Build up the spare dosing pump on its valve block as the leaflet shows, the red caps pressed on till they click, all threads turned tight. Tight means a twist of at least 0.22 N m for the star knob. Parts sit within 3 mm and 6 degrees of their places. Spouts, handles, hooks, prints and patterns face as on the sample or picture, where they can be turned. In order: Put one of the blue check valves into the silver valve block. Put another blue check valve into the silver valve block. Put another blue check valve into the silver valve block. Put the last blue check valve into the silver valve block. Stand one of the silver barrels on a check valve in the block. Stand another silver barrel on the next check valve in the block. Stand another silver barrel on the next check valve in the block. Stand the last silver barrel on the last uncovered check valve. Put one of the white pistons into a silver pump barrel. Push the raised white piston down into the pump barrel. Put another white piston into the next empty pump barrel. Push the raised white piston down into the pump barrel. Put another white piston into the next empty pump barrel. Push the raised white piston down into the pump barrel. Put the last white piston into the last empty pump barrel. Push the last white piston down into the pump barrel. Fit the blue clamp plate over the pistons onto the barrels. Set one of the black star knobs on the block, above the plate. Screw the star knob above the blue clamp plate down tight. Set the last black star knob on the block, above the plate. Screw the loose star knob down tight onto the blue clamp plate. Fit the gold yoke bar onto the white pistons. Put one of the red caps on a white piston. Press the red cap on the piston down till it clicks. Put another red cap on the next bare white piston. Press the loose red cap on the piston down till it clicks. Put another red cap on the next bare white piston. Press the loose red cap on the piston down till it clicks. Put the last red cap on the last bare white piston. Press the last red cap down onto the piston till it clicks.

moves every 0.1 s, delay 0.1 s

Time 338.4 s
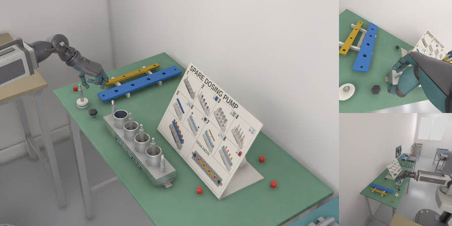C539 R424766629501600500600499507041t515519622i524576623m506576623r492531578l482532570e377716608

R468507530500510501500
R474509523500507501500
R481511517501505501500
R490511509
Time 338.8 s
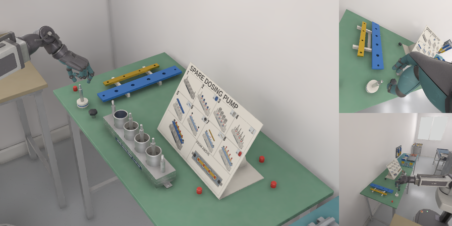C539 R411769641501600500600499494041t515519622i524576623m506576623r492531578l482532570e367719620

R497510504
R500506500
hold
hold
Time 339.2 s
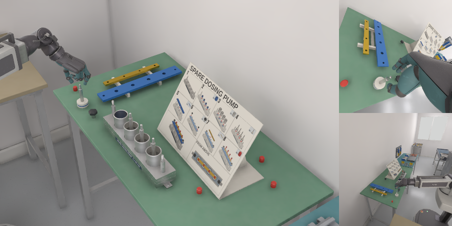C539 R409773643500600500600500492041t515519622i524576623m506576623r492531578l482532570e366721621

R502500500
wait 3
R502500499
hold
hold
